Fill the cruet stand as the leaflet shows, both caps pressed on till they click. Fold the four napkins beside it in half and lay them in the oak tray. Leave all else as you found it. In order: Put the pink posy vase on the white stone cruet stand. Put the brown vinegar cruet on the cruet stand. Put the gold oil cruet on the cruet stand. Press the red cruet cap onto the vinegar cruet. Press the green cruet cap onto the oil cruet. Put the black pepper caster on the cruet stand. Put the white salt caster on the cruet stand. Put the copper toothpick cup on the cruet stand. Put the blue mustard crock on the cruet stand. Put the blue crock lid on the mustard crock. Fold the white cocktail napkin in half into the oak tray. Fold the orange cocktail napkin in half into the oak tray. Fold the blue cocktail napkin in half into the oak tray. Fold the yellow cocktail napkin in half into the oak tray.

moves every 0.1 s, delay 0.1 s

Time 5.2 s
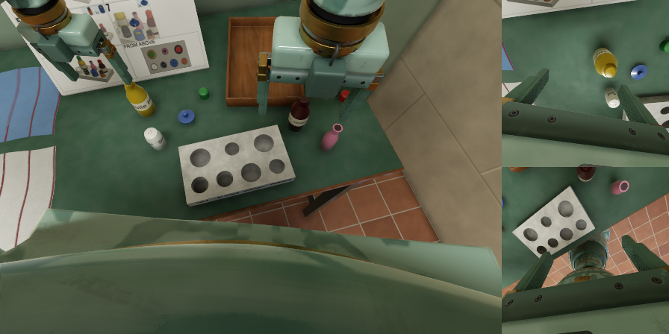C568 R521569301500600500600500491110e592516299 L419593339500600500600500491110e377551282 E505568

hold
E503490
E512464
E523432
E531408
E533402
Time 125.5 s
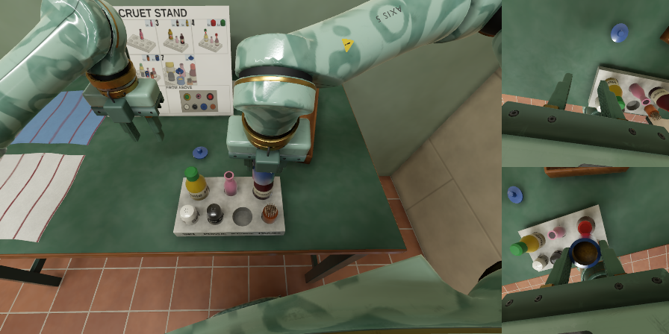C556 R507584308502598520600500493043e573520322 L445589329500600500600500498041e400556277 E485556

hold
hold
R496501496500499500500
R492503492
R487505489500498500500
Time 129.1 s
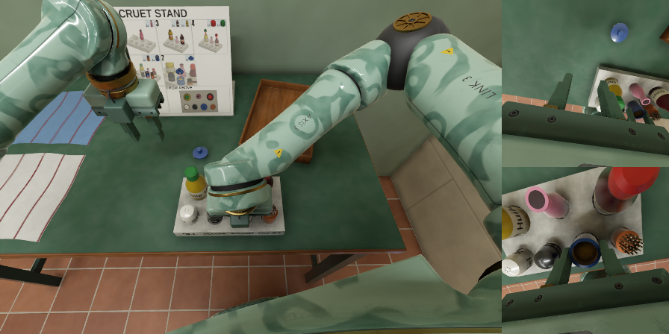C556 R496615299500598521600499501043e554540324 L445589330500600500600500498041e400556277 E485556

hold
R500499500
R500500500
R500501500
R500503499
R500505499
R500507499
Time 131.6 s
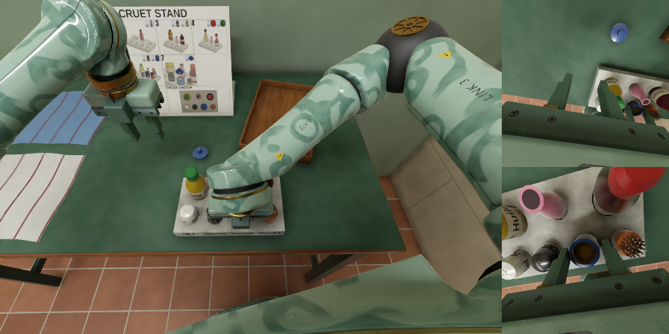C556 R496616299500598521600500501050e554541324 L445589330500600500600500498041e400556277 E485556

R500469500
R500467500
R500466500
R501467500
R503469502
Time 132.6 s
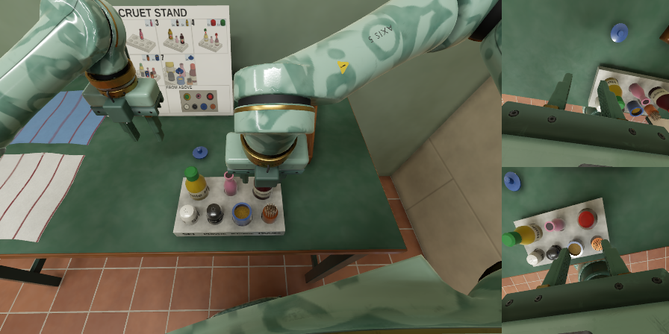C556 R511587307500598520600501499050e576521321 L445588329500600500600500498041e400556277 E485556

R541493522501503499500
R541494522
R542494522500502499500
R542493523500503499500
R540493522
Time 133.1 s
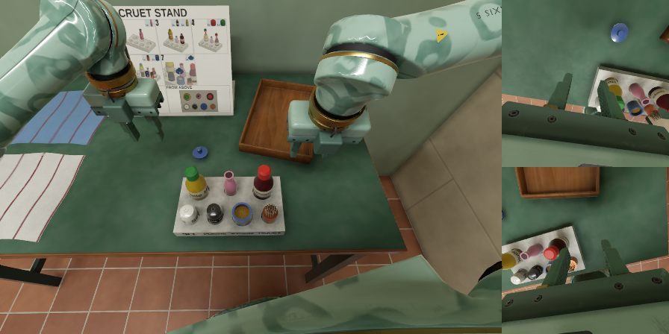C556 R531584318500598520600501495050e599520312 L445589329500600500600500498041e400556277 E485556

R533495517501502499500
R523497512
R512498507500501499500
hold
hold
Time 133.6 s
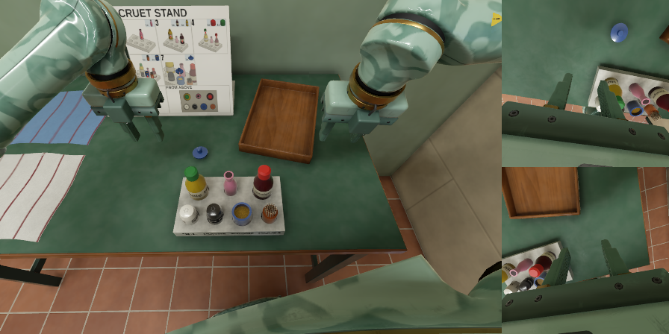C556 R544582325501598521600500492050e614522301 L445589329500600500600500498041e400556277 E485556

hold
L505503504500500500497
L510507511
L517512518500499500500
L522515523501498500497
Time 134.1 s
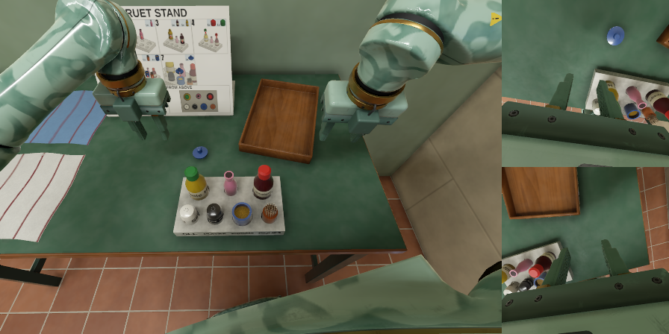C556 R544582325502598521600500492050e614522301 L448591333500600499600500498038e403557279 E485556

L524517525
L523518525501499500500e539512510
L520521521501499500500e536513507
L515523515
L511524511
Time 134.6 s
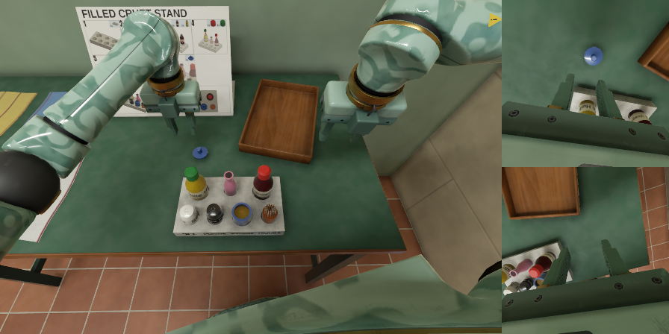C556 R544583325502598521600500492050e613522301 L460603346500600499600500501035e425563285 E485556

L507524507
L504519505
L503514503
L502507501
hold
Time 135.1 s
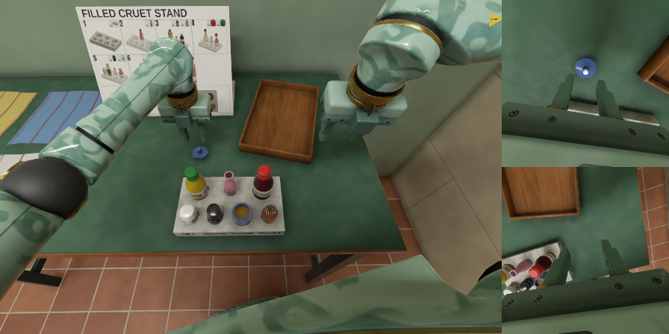C556 R544582325502598521600500492050e613522301 L463613349500600500600500501035e430567285 E485556

hold
L500502500
L500506500
L500511500
L500515500500500500495
L500515500
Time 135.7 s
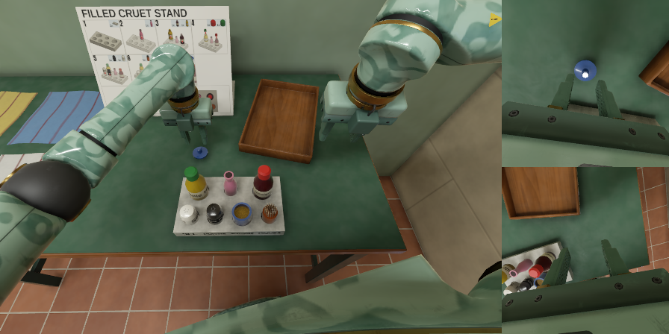C556 R544582325502598521600500492050e613522301 L463616349500600500600500501035e431568284 E485556

L500514500500500500497
L500512500
L500511499
L500509499
L500506500
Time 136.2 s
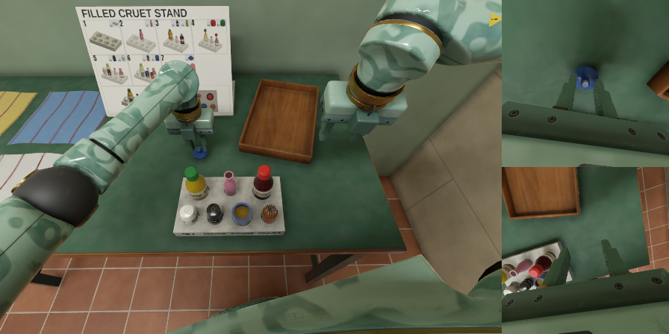C556 R544582325502598521600500492050e613522301 L463623349500600500600500501028e432570284 E485556

L500502500
hold
hold
L500499499500500500495
hold
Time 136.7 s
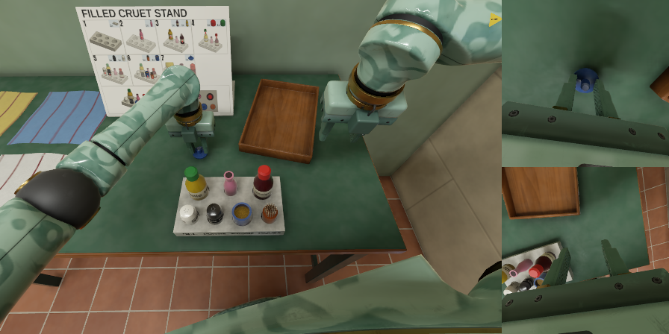C556 R544582325502598521600500492050e613522301 L463625349500600500600500501024e433571284 E485556

L500500500500500500495
hold
L500499500501500500495
hold
L500500499500500500496
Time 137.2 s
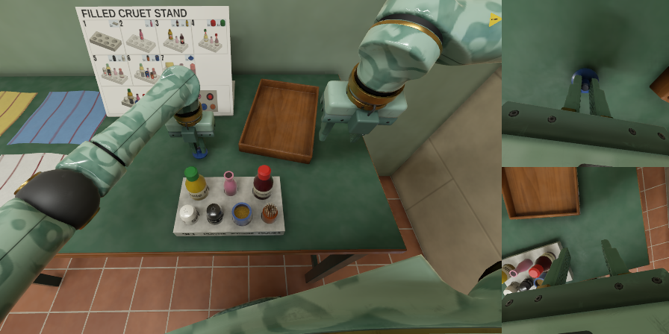C556 R544582325502598521600500492050e613522301 L463625350500600500600500501013e433571283 E485556

hold
L500499499500500500496
hold
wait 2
L501492499
L502483498
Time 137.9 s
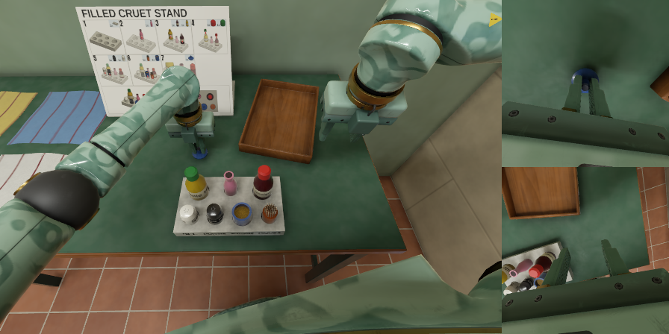C556 R544582325502598521600500492050e613522301 L463624349500600500600500501013e432571283 E485556

L502473496
L503466494
L505465490
L509464485
L512464481
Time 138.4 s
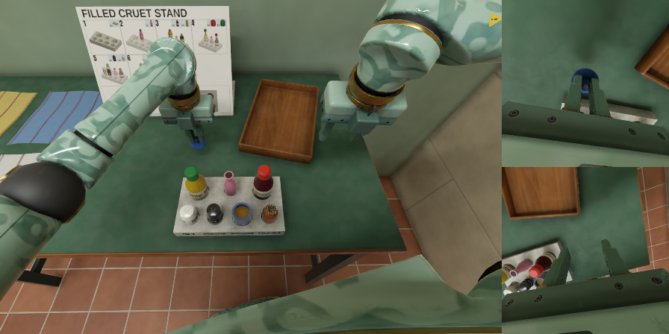C556 R544582325502598521600500492050e613522301 L466607345500600501600500501013e427567284 E485556

L515464478
L516466476
L516467475
L518475471
L520483467
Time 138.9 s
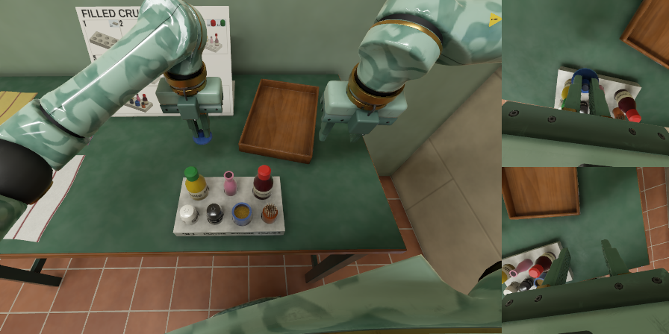C556 R544582325502598521600500492050e614522301 L475589331500600501600500501013e421556287 E485556

L521491464e497490502
L522496461e500496501
L523498461e502496502
L524498461e505494503
L523500462e507495503
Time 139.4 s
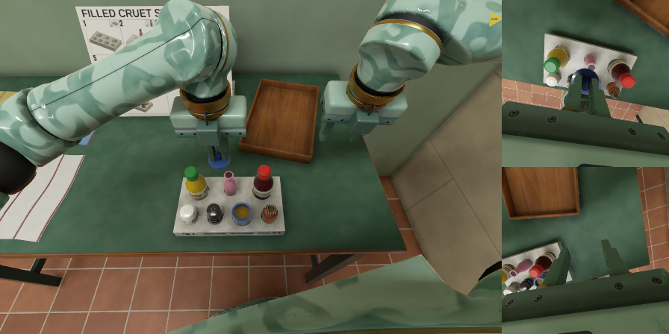C556 R544582325502598521600500492050e614522301 L487586311500600501600500501013e421552288 E485556

L521503464e508498503
L516510473
L511517482
L507522490
L503524496
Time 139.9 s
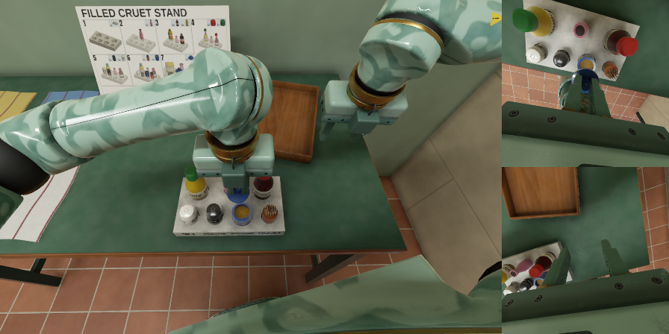C556 R544582325502598521600500492050e613522301 L494592299500600500600500501013e425553289 E485556

L501526499e501527491
L500525499e501527489
L499519499
L500514499
L500507500
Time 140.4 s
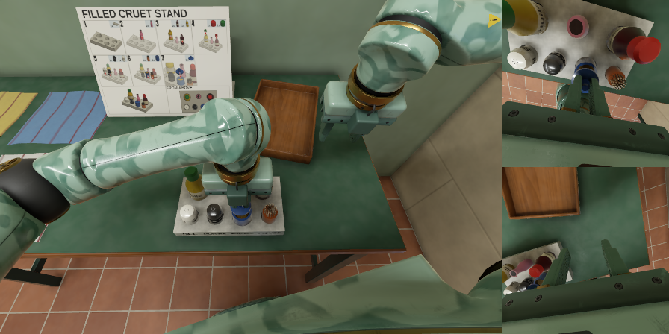C556 R544583325502598521600500492050e613522301 L494606299500600500600500501013e426567284 E485556

hold
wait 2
L500500499
L500502500
L501504500
L501504499
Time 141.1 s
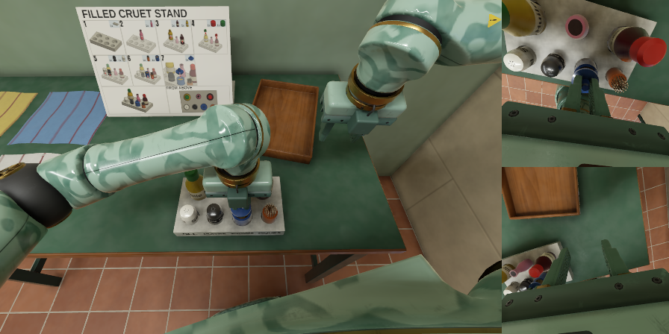C556 R544583325502598521600500492050e613522301 L494607299500600500600500501013e426568284 E485556

L501504499
L500505500
L500505500
L500505499
L500504499
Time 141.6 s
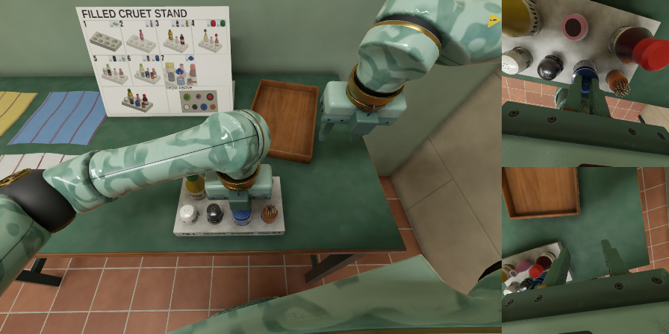C556 R544583325502598521600500492050e613522301 L495610299500600500600500501013e426570282 E485556

L500502500
hold
hold
L500500499
L500501499
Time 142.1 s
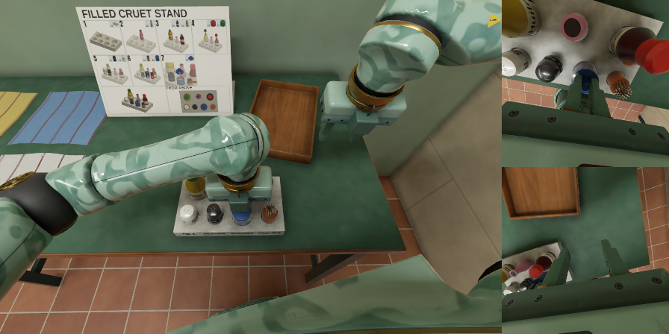C556 R544583325502598521600500492050e613522301 L495611299500600500600500501013e426571282 E485556

L500502499
L500502500
L500501500
L500501500
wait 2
L500502500
hold
L500503500
hold
L500504500
hold
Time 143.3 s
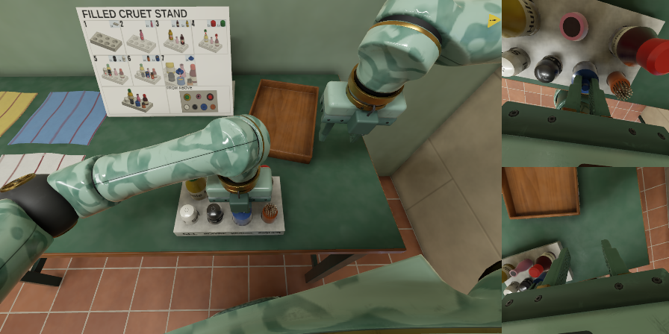C556 R544583325502598521600500492050e613522301 L495612299500600500600500501013e426572282 E485556

hold
L500504500500500500510
L500503500500500500515
L500502500
L499498499e500503499
L499493499
L500486500
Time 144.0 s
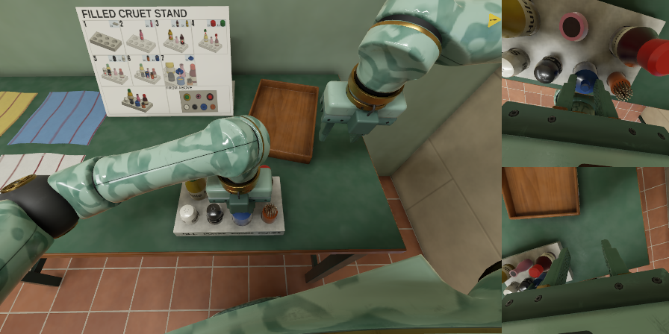C556 R544583325502598521600500492050e613522301 L495612299500600500600500501028e426572282 E485556

L500475500
L500467499500500500503
L500464500e499470512
L500465500e500471510
L500472500e500475507
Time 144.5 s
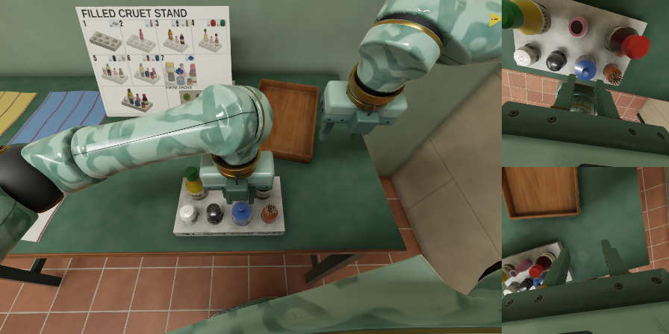C556 R544582325502598521600500492050e613522301 L495598299500600501600500501031e425560287 E485556

L500480500
L500490500
hold
hold
L500500499
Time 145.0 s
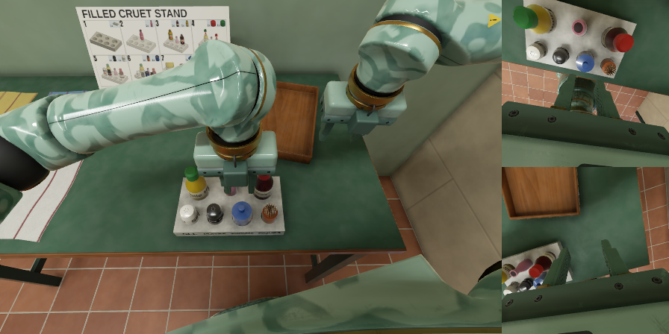C556 R544583325502598521600500492050e613522301 L495589299500600500600500501031e425552289 E485556

hold
R496499501501500500500 L499499500501500500503
R489500505502499500500 L498498502502500500500
R479500510503499500500 L496497503504500500504
R469499514505499500500 L495496504507500500500
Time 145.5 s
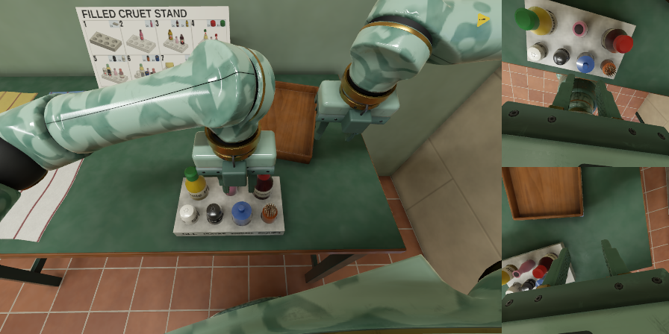C556 R539583327502597523600500493050e609521305 L494588300500600504600500501038e424551289 E485556

R462499516506499500503 L494495505508500500503
R460499517506498500500 L494495506508500500500
R461499517506498500500 L494495506508500500504
R461499518506498500500 L494495505508500500500
R462499517506498501500 L494495505508500500504e494503498
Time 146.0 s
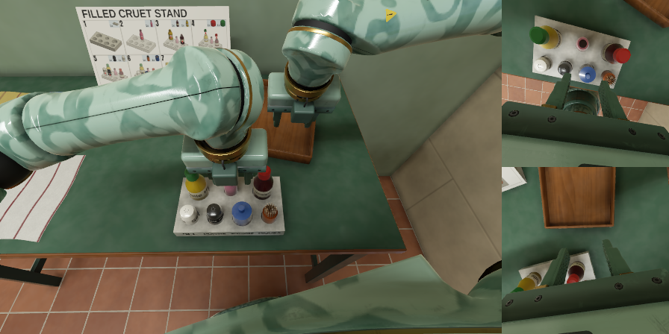C556 R520582336502594533600500495053e592518315 L491586302500598517600500501045e422550289 E485556

R462499517506498501500 L494494506509500500500
R462499518506498500500 L494494505509500500504
R461499518507499500503 L494495505508500500500
R461499517507499500500 L494495505508500500503
R461499517506499500500 L496493505508501500500
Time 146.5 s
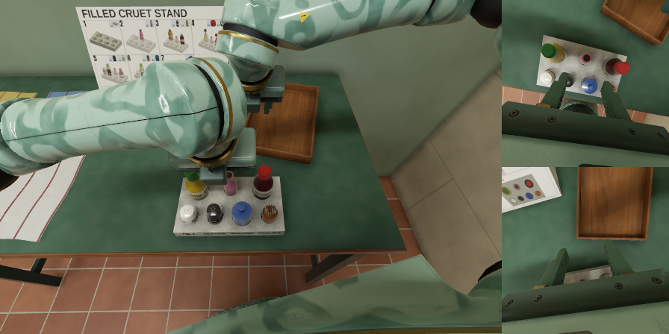C556 R499582346500590543600500499056e571518322 L487583306500594533600499501056e418550287 E485556

R467499515506499500500 L495495505507501501500
R476499512505499500500 L496497503505501501500
R486499507 L498498502503500500500
hold
R500499500
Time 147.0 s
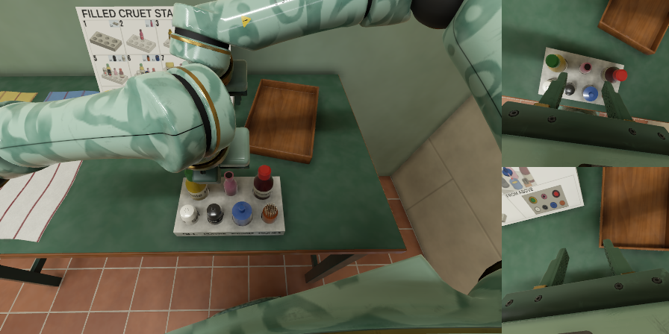C556 R485582353500587549600499500056e555518323 L485581308500591542600500500056e416550287 E485556

L500499499
hold
B500502500
B501507500
B503514500
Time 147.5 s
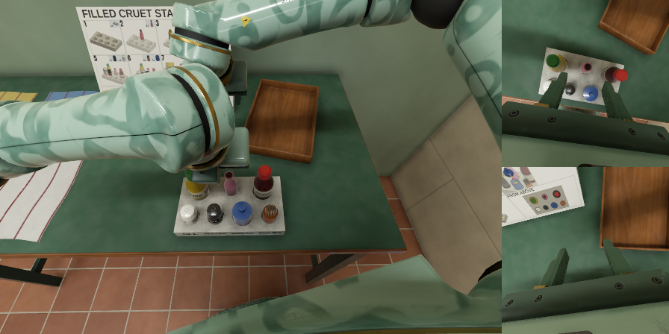C556 R485582353500587550600500500056e555518323 L485581308500591542600500500056e415550287 E485556

B505522500
B506530500
B507537500
B508543500
B509549500
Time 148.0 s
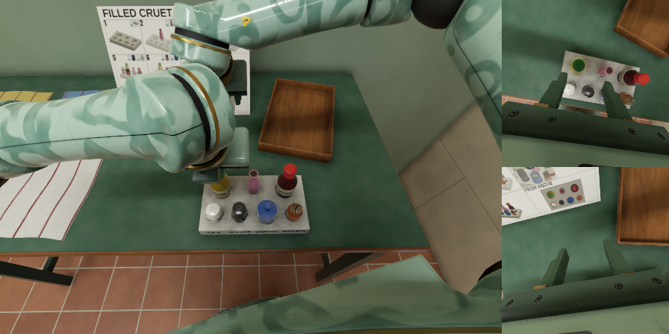C556 R485582353500587550600500501056e557518323 L485581308500591542600500500056e418550287 E485556

B510554500
B511558500
B511561500
B512565500
B512567500
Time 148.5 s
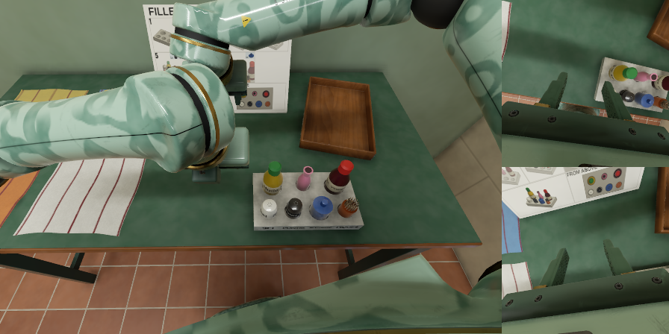C556 R485582353500587550600500500056e558518323 L485581308500591542600500500056e419550287 E485556

B513568500
B513569500
B513568500
B512566501
B512564501
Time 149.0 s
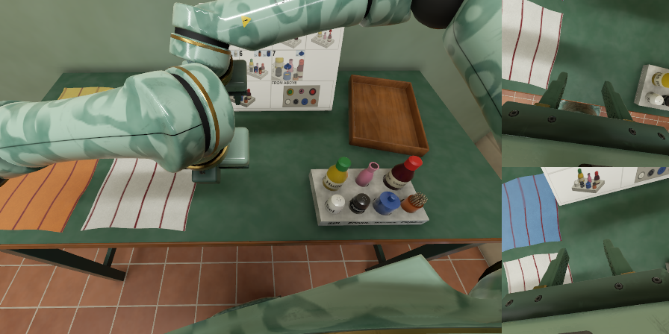C556 R485582353500587550600500500056e559518323 L485581308500591542600500500056e420550287 E485556

B511561500
B510556500
B510551500
B509546500
L501500500 B507540500
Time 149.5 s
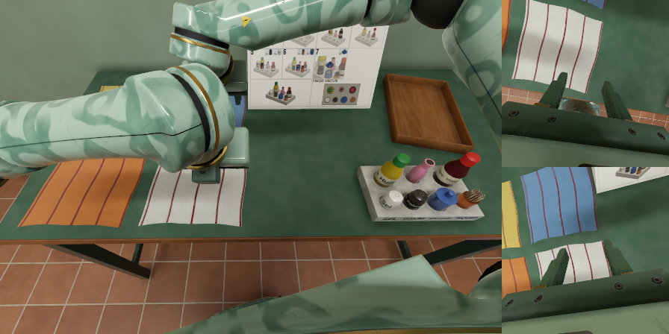C556 R485582353500587550600500500056e555518323 L485581308500591542600500500056e416550287 E485556

B506533500
B505526500
B504519500
B502511500
B501504500
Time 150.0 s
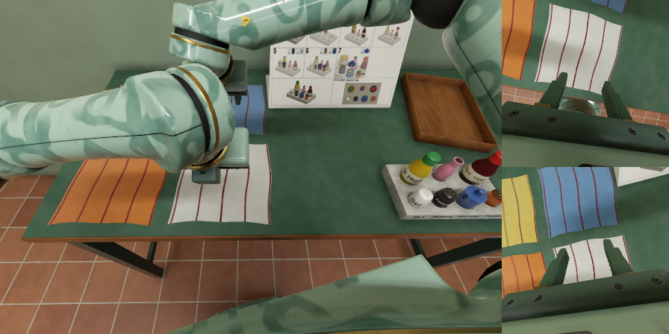C556 R485582353500587550600499500056e556518323 L485581308500591542600499500056e417550287 E485556

hold
hold
hold
hold
hold
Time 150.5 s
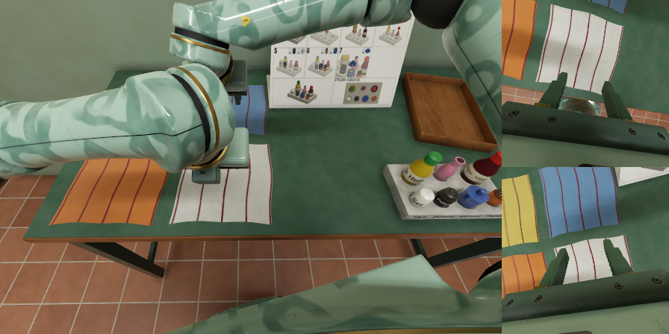C556 R485582353500587550600500500056e555518323 L485581308500591542600500500056e416550287 E485556

hold
R500507500 L500507500
R500516500 L498517500
R499527501 L497528500
R499535501 L497535500e498539486
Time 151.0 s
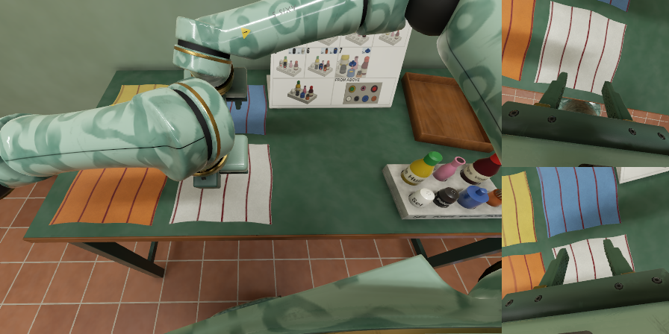C556 R485587353500587550600500500056e554520323 L485586308500591542600500500056e415553286 E485556

R499539501 L497538500e499543482
R499538501 L497538500e499539480
R500537500 L497538499e498536479
R500535500 L497537500501500500500e498531479
R500531500 L498532500e499523482
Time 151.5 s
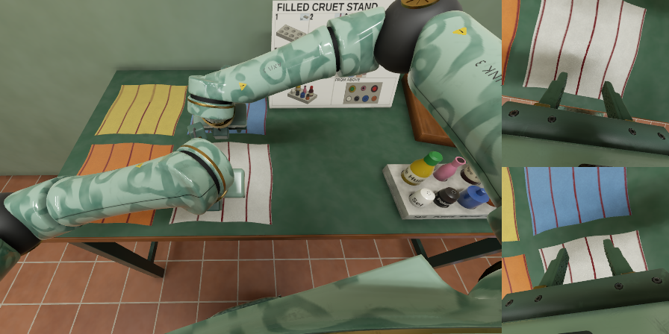C556 R485608354500587550600499500056e552533324 L483608308500591542600500500056e414574276 E485556

R500525500501499501500 L499525499e499516486
R500521500 L500521499
R500519499 L501519500
R500515499 L500515500
R500509500 L500509499
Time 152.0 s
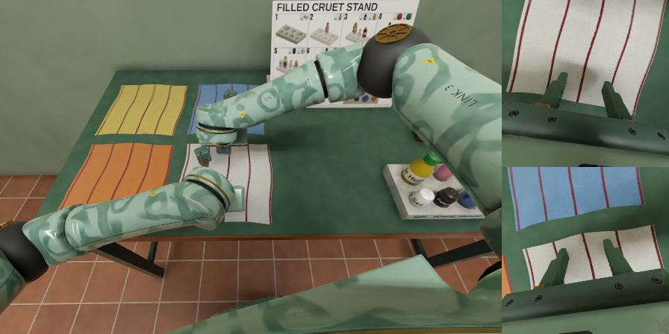C556 R485621354500586550600500501056e550543323 L483621309500591542600500501056e414584269 E485556

R500504499 L500504499
R500501499
hold
hold
R500500500 L500501500
R500502500 L500503500
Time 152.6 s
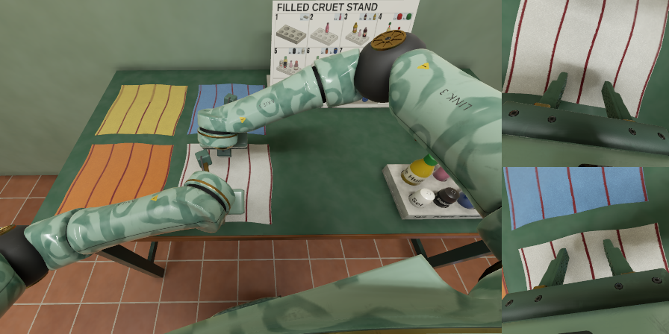C556 R485623354500586550600500501056e549545323 L483623308500591542600500500056e414585267 E485556

R500504500 L499505499
R500505500 L499506499
R500505500 L500507499
R501505500 L500507500
R501504500 L499505500
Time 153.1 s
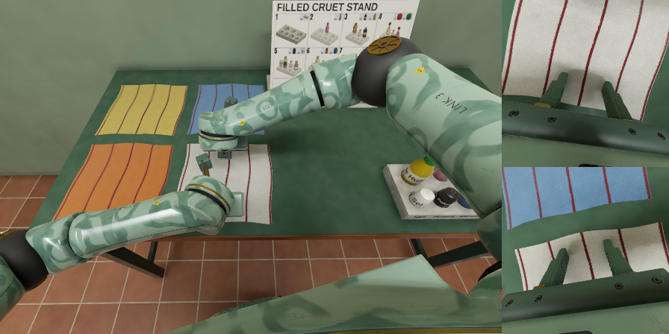C556 R485626355500586550600500501056e549546323 L482627308500591542600500500056e413586266 E485556

R500502500 L499503499
R500501500 L500502499
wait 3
L500502499
hold
R500501500 L500503499
hold
hold
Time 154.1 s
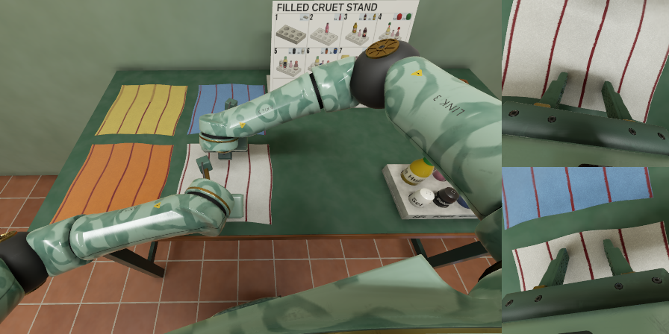C556 R485627355500586550600500501056e549547323 L482628309500590543600500500056e413587266 E485556

R500501500500500500492 L500502499499500500493
R500501500500500500490 L500502499499500500490
hold
R500501500499500500497
hold
hold
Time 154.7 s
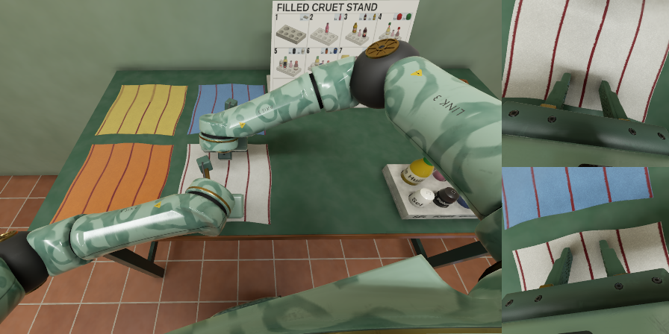C556 R485627355500587550600500501044e549547323 L482628309499590543600501500046e413586266 E485556

R500501500500500500495 L501502500500500499492
hold
R501501500500500500495 L501502499499500500495
hold
L502502500500500499500
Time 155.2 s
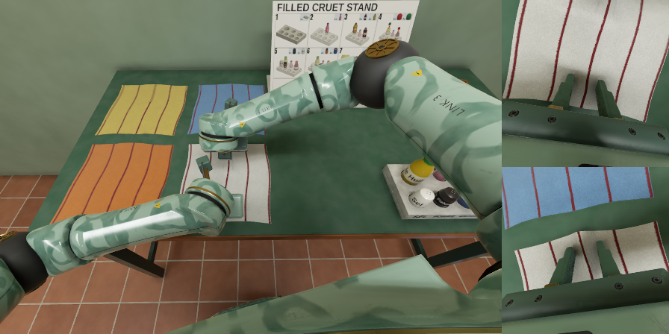C556 R485627355500587550600500501035e549547323 L482628309499591543600501500034e413586266 E485556

R500501500500501500494 L501502500500500499495
hold
hold
R501501500500500500495 L501502499500500499494
hold
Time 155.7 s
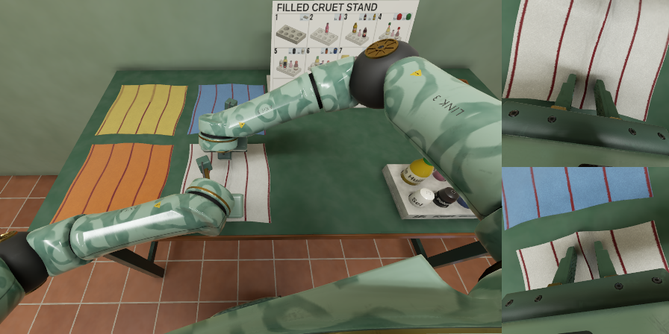C556 R485627355500586550600500500025e548547323 L482628309499590543600500501025e413587266 E485556

L501502499499500500500
hold
hold
R500501500500500500493 L501502499500500499493
hold
